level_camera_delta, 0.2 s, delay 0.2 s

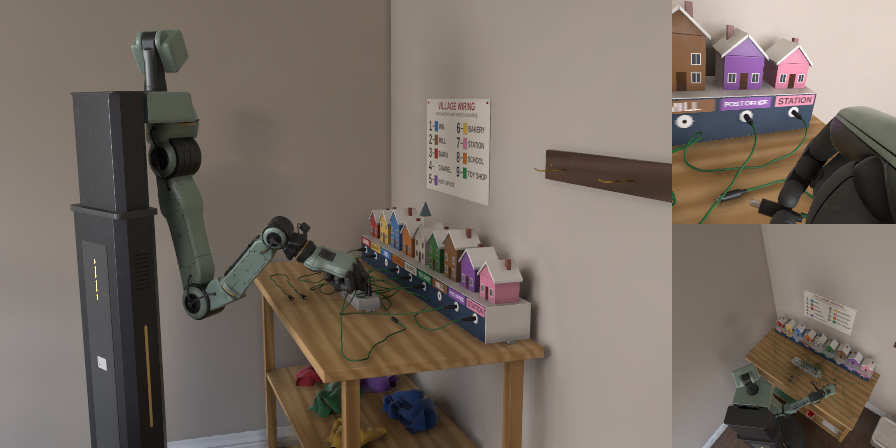R 41 515 1941, 36 87 33, 86 -18 -48, 0, tips 23 42 129, 25 66 131, 8 54 75, -13 52 67. Base. Camera 613, 0 17 99, 100 2 0

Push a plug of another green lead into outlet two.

R556371475509537472500t502516491i503485491m500499501 B500500500
